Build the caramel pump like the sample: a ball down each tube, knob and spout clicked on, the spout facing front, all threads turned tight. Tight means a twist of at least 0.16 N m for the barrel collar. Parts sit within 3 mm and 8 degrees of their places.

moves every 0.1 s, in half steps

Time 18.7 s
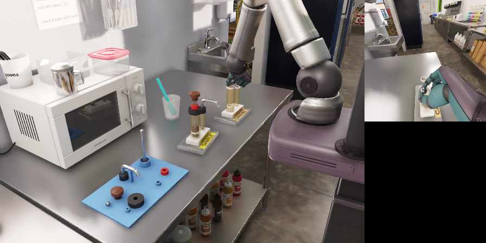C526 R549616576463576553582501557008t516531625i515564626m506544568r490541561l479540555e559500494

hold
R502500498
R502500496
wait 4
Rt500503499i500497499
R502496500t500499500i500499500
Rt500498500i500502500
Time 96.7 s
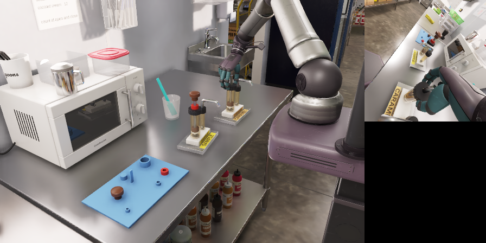C526 R549620577500600500429500430045t515515624i523576625m506575625r490540565l479539559e578521526

R500498496500528500500r500500497l501500497
R500498496500558500500t501518497i499490499m500491498r500500497e506468477
R500498496500592500500r500500497l501500498
R500498498500618500500r500500497l500500498
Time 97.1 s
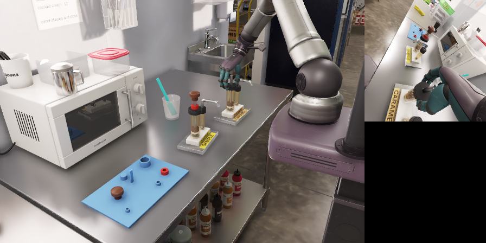C526 R549620577500600500414500448044t514516624i524574625m507574625r490540561l479539555e579517523

R502498498500634500500r500500497l500500498
R502500498500642500500
R502498498500646500500t503519497m499493498r500501498l500501498e494434422
R504498498500646500500
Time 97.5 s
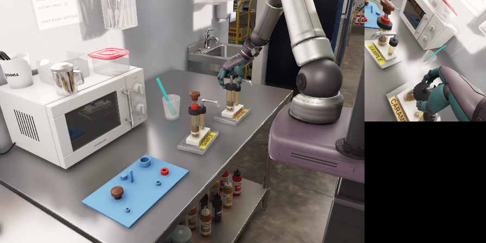C526 R549620577500600500402500518044t514515624i524574625m506573625r490540559l479540553e581506513

R504498498500646500500
R504500498500646498500r500501499l500501499
R504500496500646498500
R504500496500646498500
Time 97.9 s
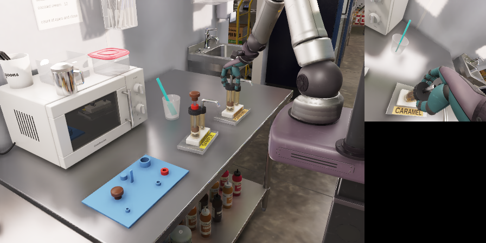C526 R549620577500600500443500582044t515515624i524574625m506573625r490541557l478541552e577499503

R504498496500646498500r499501499l500501499
R504500494500646498500
R502500494500646498500
R502500494500646498500
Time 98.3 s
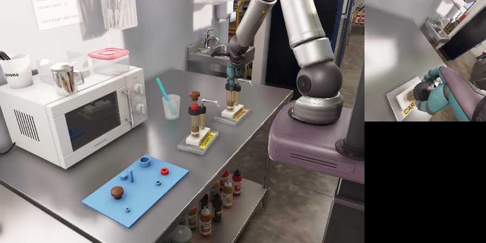C526 R550620577499600500517500598044t515515624i524574626m506573625r490542556l478542551e571499500

R500500494500644500500
R500500494500644500500
R500500494498644500500e440562549
R498500494498646500500
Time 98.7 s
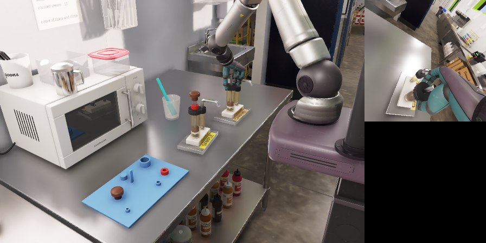C526 R550620577499600501581500558044t515515624i524574626m506573625r490542556l478542551e562506505

R498500494498646500500e467578571
R496500494498642500500e505580588
R496500494498626500500e537576593
R498500496498604500500e553566584
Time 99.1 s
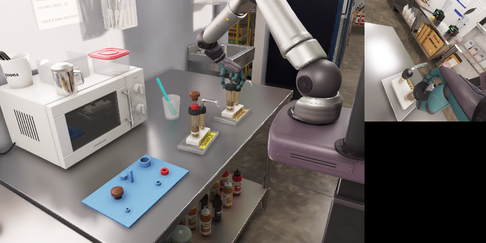C526 R550620576500600501599500486043t515516624i524575626m506574625r490542556l478542551e560517517

R500498498498568500500
hold
R500498498
hold
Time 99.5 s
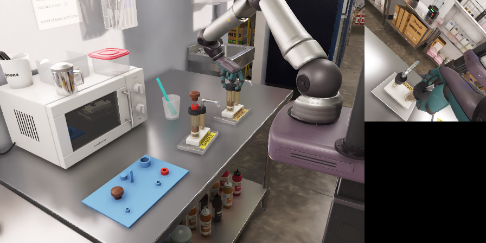C526 R549620576500600500591500458043t516516625i524575626m506574625r490542556l478542551e565522523

hold
Rt502517497r500501499
Rt501508499i499495499m500497499r500501500
Rt500499500i500501500m500501500r500499500
Rt500498500i500502500m500502500r500499500
Rt500496500i500504500m500504500
Rt500492500i500509500m500509500r500499502l500499502
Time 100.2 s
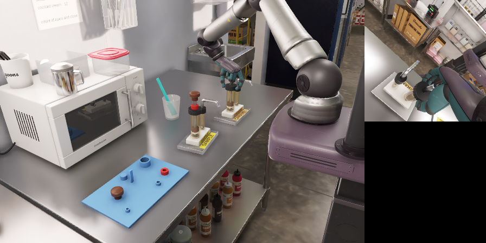C526 R549620576500600500591500458048t516514625i524577626m506576625r490542556l478542551e565523524

Rt500494500i500509500r500499506l500499503
Ri500505500r500499505l501498506
Rt499500500l501499504
R502500498500484500500i500499500r500500502l500500503
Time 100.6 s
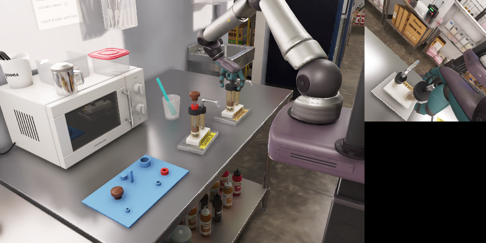C526 R549620576500600500591500458062t515508625i524586626m506585625r490540561l478540556e565523524

R502500498500458500500r500500502l500500502
R502498498500424500500r500500502
R502498498500394500500r500500502
R502496498500372500500r500500502l500500501
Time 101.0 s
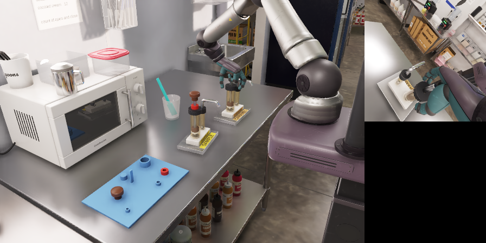C526 R549620577500600500599500488061t515509625i524585626m506585625r490540564l478540558e566518520

R502498498500362500500r500500502
R502498500502358500500r500500502
R500498498502356500500l501500501
R500498498500356500500
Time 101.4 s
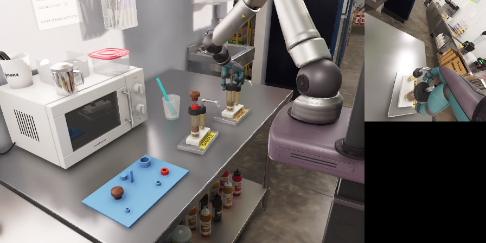C526 R550620577500600500586500551061t515509625i524585626m506585625r490540566l478540559e572507512

R498498496500356500500l501499501
R498498496500356500500
R500498496500356502500
R502498494500376502500
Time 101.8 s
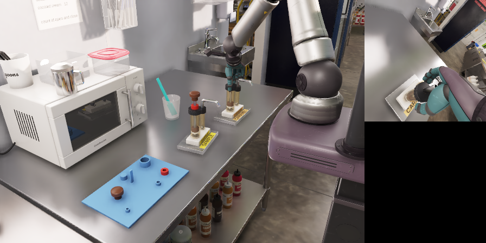C526 R549620577501600500526500597061t515509625i524585626m506585625r490540566l479539560e582500505

R504498494500408502500
R502498496500438502500
R502498500500456502500
R502502500500464500500e492500499
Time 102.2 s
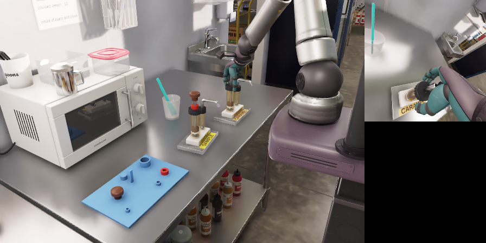C526 R549620577500600500472500596061t515509625i524585626m506585625r490540566l479539560e588499504

R502500502500466500500e451498488
R500498500500466500500e443498486
R500494500500466500500e457500491
R500496498500456500500
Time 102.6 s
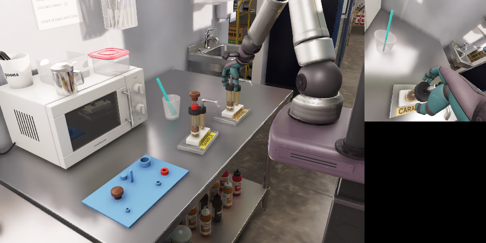C526 R549620577500600500455500589061t515509625i524585626m506585625r490540566l479539560e581499503

R502496498500428502500
R502498500500396502500
R502498498500372502500
R502500498500360500500
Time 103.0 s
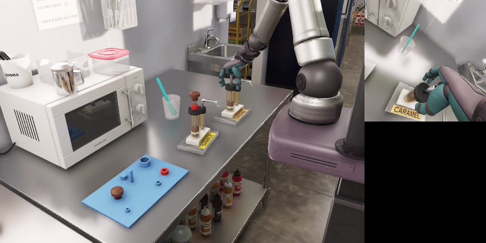C526 R548620577500600500419500559061t515509625i524585626m506585625r490540566l479539560e584501507

R504500496500356500500
R504500496500356500500
R506500496500356500500
R504500496498362500500
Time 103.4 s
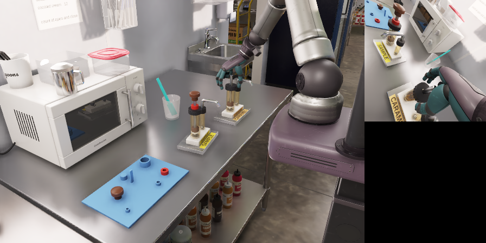C526 R548620577500600501401500486061t515509625i524585626m506585625r490540566l479539560e586511519

R504500496498376500500e478570558
R502498496498400500500
R502498496498436500500
hold
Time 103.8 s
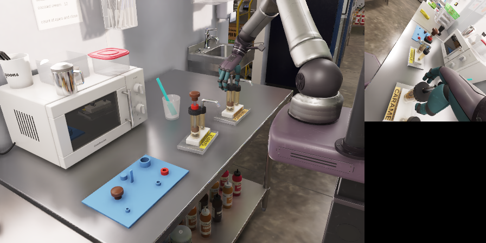C526 R549620577500600500426500433061t515509625i524585626m506585625r490540566l479539560e583520526

hold
hold
hold
Rt500502500i500498500m501498501
Rt500504500i500496500m501495501
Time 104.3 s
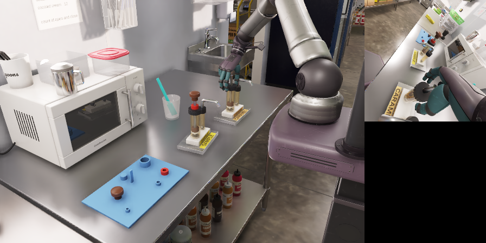C526 R549620577500600499429500430061t515509625i524585626m506584625r490540566l479539560e582521527

Rt500504500i500496500m500495500
Rt500504500i500495500m500494500
Rt500504500i500495500m500494500
Rt500504500i500495500m500495500
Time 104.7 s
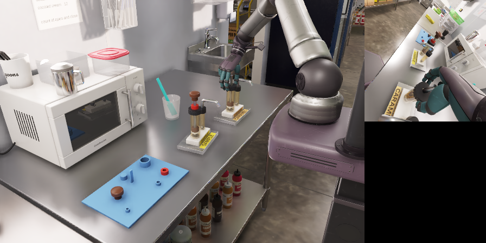C526 R549620577500600499429500430050t515513625i524579626m506577626r490540566l479539560e582521527

Rt500499500i500494500m500494500
Ri500494500m500494500
Ri500494500m500499500
Rt500507499i499498499m500498498r500500499
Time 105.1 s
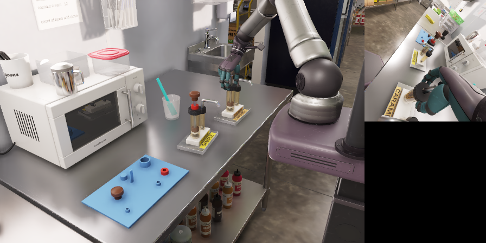C526 R548620576500600499429500430047t515511625i524573626m506574626r490540566l479539560e582521527

Rt501515498i499496499m500495498r500500497l500500498
Rt501521497i499493498m500492497
Rt501518497i499492498r500500497l501500497
R502498498500518500500t501518497i499490498m499490497r500500497
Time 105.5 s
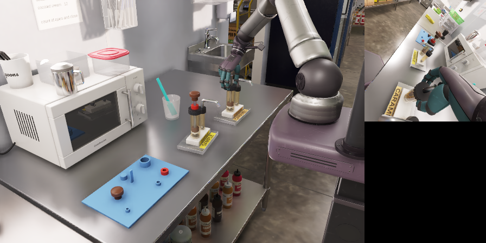C526 R549620577500600499429500430044t515515624i524574625m507574625r490540563l479539557e582521527

R500498498500542500500r500500497l501501497
R500498498502576500500r500500497
R500498498502606500500
R502498498502626500500m500490498r500501497l500500498e515430439
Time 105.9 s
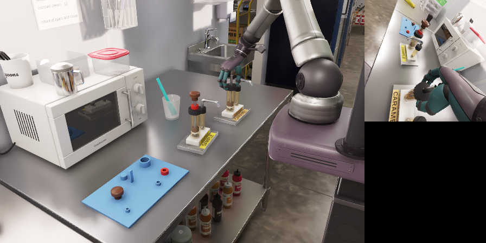C526 R549620577500600500407500463044t515515624i524573625m506573625r490540560l479540554e585516524

R502498500500636500500
R502498500500638500500
R504498500500640500500i499492499m500491498r500501498l500501498
R504498498500640500500
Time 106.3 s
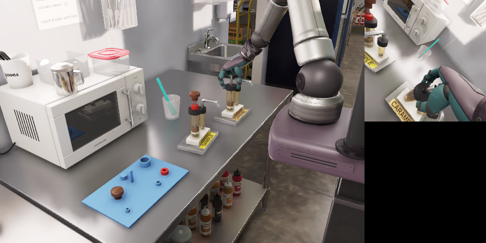C526 R549620577500600499407500536044t515514624i524572625m506572625r490541557l479540552e586505513

R506498498500640500500
R504498496502636500500r499501499l500501499e476464444
R504500496500628498500e495476464
R504500494500624498500e501488482
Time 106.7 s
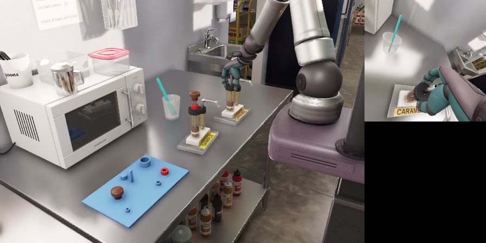C526 R549620578499600500454499589044t514514624i524572626m506573626r490542556l478542551e583499504

R506498494498626498500
R504498494500632498500
R502498494500636498500
R502500494500638498500
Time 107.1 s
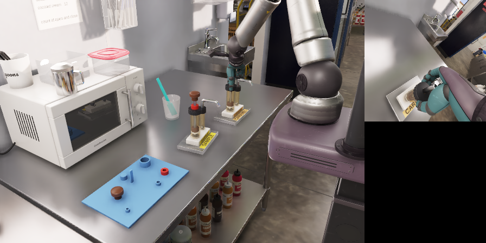C526 R550620577499600500523500597044t515515624i524573626m506573626r490542556l478542551e580499504

R502500494500638498500
R500500494500640498500
R499498492498640498500
R499500492498640500500
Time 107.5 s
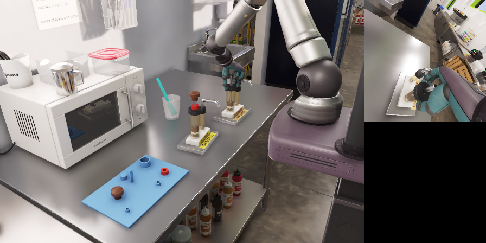C526 R550620577500600501583500555044t515515624i524573626m506573626r490542556l478542551e570506510

R500500494498640500500
R498500494498632500500
R497498492498618500500
R497498492498592500500t506519498m499489497r500501500e496554546
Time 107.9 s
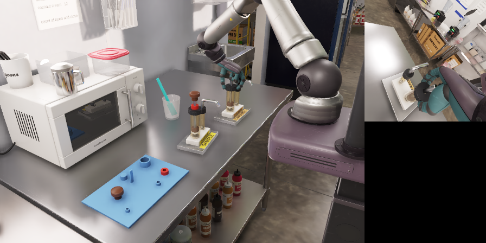C526 R550621577500600501599500489043t510515624i525573626m507574626r490542556l478542551e565516518

R497498492498558500500
Rt510518498i498491498m499488496
hold
Rt511516497i497489497
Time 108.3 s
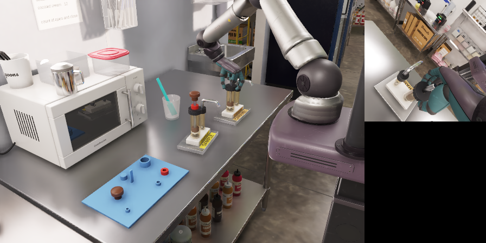C526 R549621576500600500596499471042t511517624i525574626m507573626r490543556l478542551e565521522

hold
hold
R500498500500514502500t512517498m499490497
R500498500500524502500e511516515
R500498500500534500500e520524525
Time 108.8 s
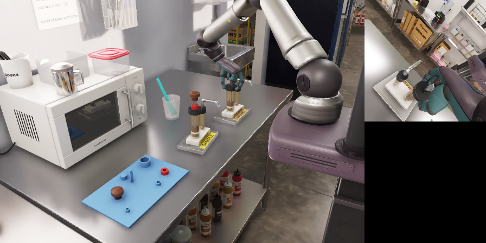C526 R549621576500600499595500469042t511517624i525574625m506573625r490543556l478542551e565521523

R500498500502536500500
R500498500502528500500t514517497i497488498
hold
R500498500500510500500
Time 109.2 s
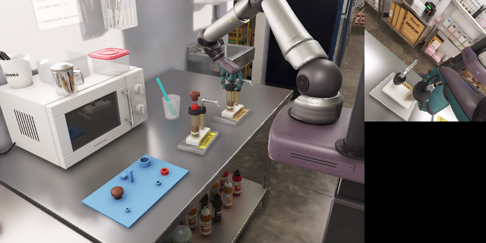C526 R549621576500600500589500454041t510517624i525574625m506573625r490543556l478542551e567524525

R502498502
hold
hold
R502498502502514502500e513510511
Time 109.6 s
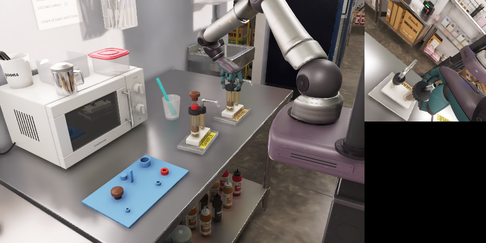C526 R549621576501600499588499452041t510517624i525575626m506572625r490543556l478542551e567524526

R502498502502526502500e521516518
R502498504502536502500
R504498506502538500500e526524524
R507498508502528500500i498486497m500494498
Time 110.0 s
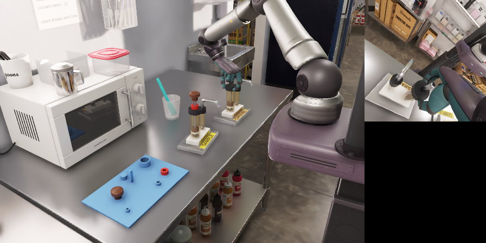C526 R548621575500600499582500442039t511518624i523575626m506570625r490543556l478542551e570527528

hold
hold
hold
R507498508502504500500
hold
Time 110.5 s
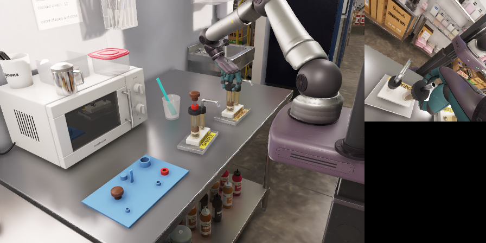C526 R548621575500600499576499435038t510519624i523574625m506570625r490543556l478542551e571528529

hold
Rt511511499i498490498m499496499
R509496507t504504500i499497500m500499500
Rt500499500i500501500m500501500
R509492507t501497500i500503500m501503500
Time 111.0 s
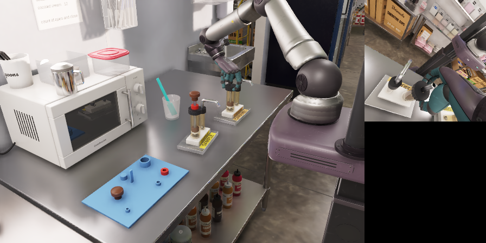C526 R549620575500600499576499434041t507517624i523576626m506571625r490543556l478542551e572528529

R506478506t502495500i500505500m500505500
R506460504t505488501i500511500m500515500r500499502l500498504
R504434502t507489501i500508500m500516500r500498506l500499503
R502418498t505495501m501509500r500499504l501498506
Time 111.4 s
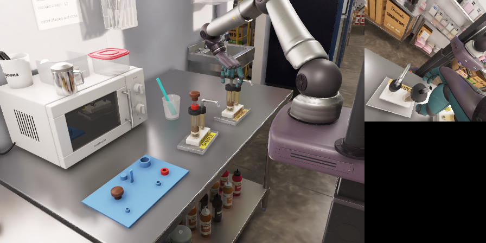C526 R549614576500600500575500434065t513506625i523585626m506587625r490541560l478540554e573526528

R502416498t503501500m501501500l501499504
R502428498m500498500r500500502l500500503
R502452498l500500502
Rr500500502
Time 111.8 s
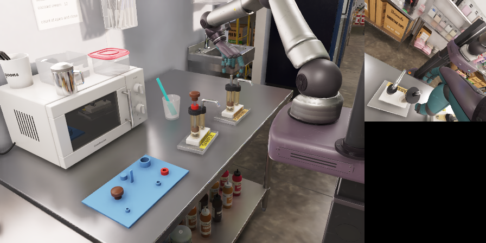C526 R549604576500600500575500434063t515508624i523585626m506586625r490541562l478540558e574521526

Rr500500502
Rr500500502l501500501
Rr500500502
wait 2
Rt500498500i499503500m500494499r500499501
Rt500492501i497510501m499478490
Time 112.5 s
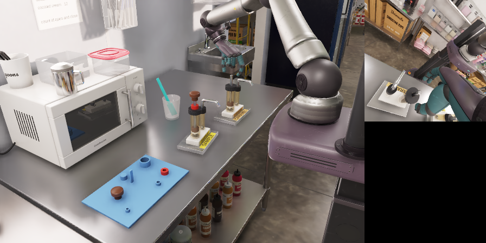C526 R549603576500600500575500434062t515508624i523586626m506585625r490541565l479539559e574521525

Rt500485500i494516499m499465472
Rt500483499i493516498m500467457
Rt500488498m501480465
hold
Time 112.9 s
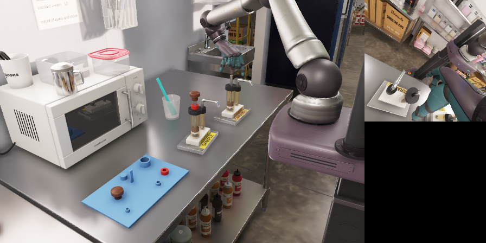C526 R549603576500600500575500434069t515491624i517603624m505547589r490540566l479539559e574521525

Rm501498493
Rm500500495
Rm500500496
hold
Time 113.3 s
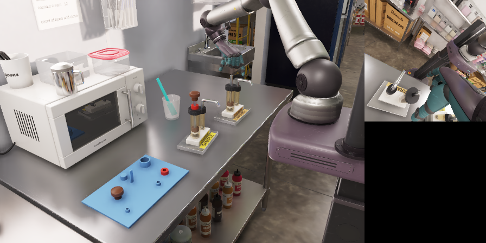C526 R549603576500600500575500434071t515488623i515605624m506543575r490540566l479539559e574521525

Rm500500499
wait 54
R491494489506496502500t500502500i499496501
R482490477514490503500t500511501i499483501
R467484462524482504500t500513501i500483501
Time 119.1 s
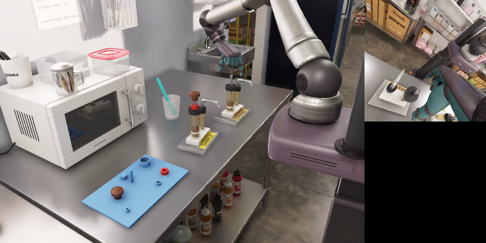C526 R548603576500600502576502435064t515492624i515599625m506543575r490540566l479539559e574519524

R456480449533476506500t500514501i500487501
R447478442537472507500t500513500i500487500
R443478436541470507500t500513500i500487500
R441478434541466507500t500513500
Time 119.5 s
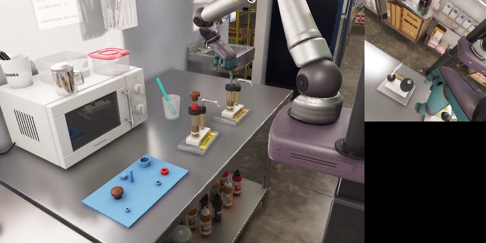C526 R539600567494597523585517450034t515511624i515577625m506543574r490540566l479539559e574508513

R441478432540464505500t500510500i500495500
R438478431538462503500t500503500i500496500m500500499
R436480429536462503500t500501500i500499500m500501500
R436482427534460501500t500502500i500496500m500501500
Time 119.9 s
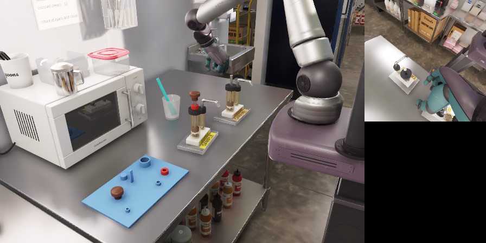C526 R531597559487591539592526470027t515517624i515574625m506543574r490540566l479539559e573499501

R434482425532460500500t501510498i501490498m500500498r500500498l500500499
R432482423530458498500t500503500i500497500m500499500r500500501l500500501
R432484421528456496500t500499500i500504500m500500501r500500501l500500501
R432486421526454494500r500500501
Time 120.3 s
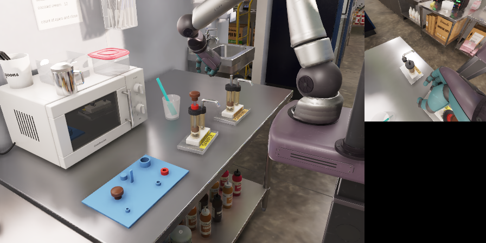C526 R518593546476583550596528499022t515521624i515572625m506543574r490540566l479539560e571495492

R432486421523452492500
R432488421519452490500
R432490421517450489500
R434492421515450487500
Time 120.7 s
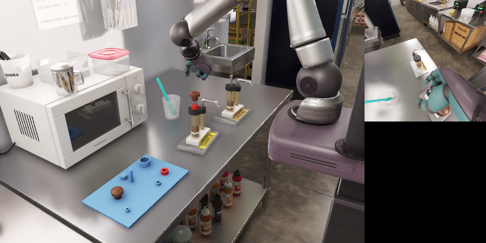C526 R507592534467579552594521527025t515519624i515575625m506544574r490540566l479539560e567494486

R434494421513450487500
R436500421511450487500
R440506420511450487500
R444514420509448487500
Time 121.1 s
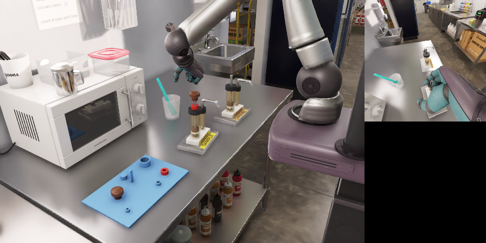C526 R497591523460579547586513550025t515519624i515575625m506544574r490540566l479539560e563494483

R450524420509448489500
R456534419507448489500
R460542421507448491500
R466552422505448492500
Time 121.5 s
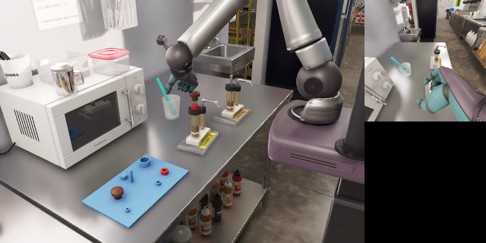C526 R489597508452579538566505575025t515519624i515575625m506544574r490540566l479539560e558495481

R472558426505448492500
R478566427503448492500
R485572431504446494500
R489578433502446494500
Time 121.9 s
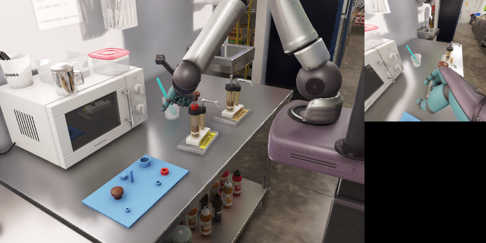C526 R485606498447581527546501589025t515519624i515575625m506544574r490540566l479539560e552498481

R493582434502446496500
R497588436502446496500
R499592436500446498500
R503596438500446500500
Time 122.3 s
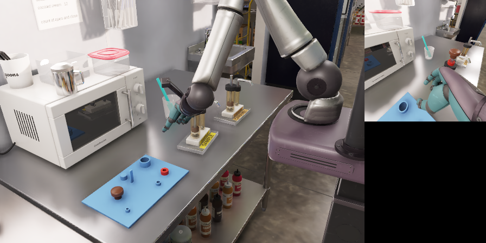C526 R483621486443582510515498599025t515519624i515575625m506544574r490540566l479539560e543504481

R505600439498448500500e427568520
R510602441498450502500e425578522
R510598445496454502500e428584524
R510584453496460504500
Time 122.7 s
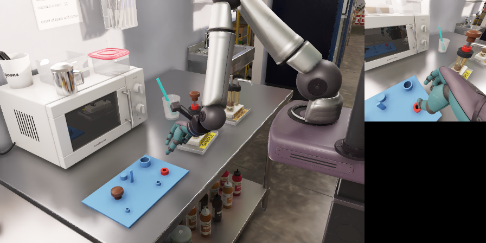C526 R484635477442582496492499600025t515519624i515575625m506544574r490540566l479539560e532515484

R511564463496470504500
R510540477498480502500
R507520489
hold
